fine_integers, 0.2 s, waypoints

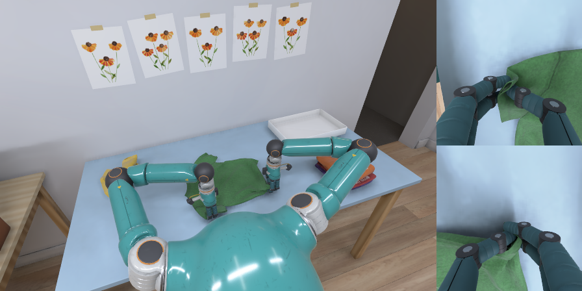R 392 -287 31, 1 0 -100, -100 10 -1, 0, tips 0 1 140, 12 0 143, -12 8 147. L 344 17 43, 0 -1 -100, 100 6 0, 0, tips 0 3 140, 12 -6 144, -12 -7 145. Base. Camera -246 116 843, 77 -20 -60, -30 -95 -6
39204,-28748,3069,-21046,23226,-190,0,0,93,13998,1152,14,14256,-1152,817,14659,34425,1657,4301,21542,22814,-106,0,0,256,14022,1152,-576,14403,-1151,-738,14472,0,0,0

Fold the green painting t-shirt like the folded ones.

38512,-28919,3269,-20963,23338,-60,0,0,2060,12658,1152,-1514,13366,-1152,-1708,13220,35798,1426,5801,21840,22531,-107,0,0,-1697,12738,1152,1286,13381,-1152,1259,13328,12,15,0
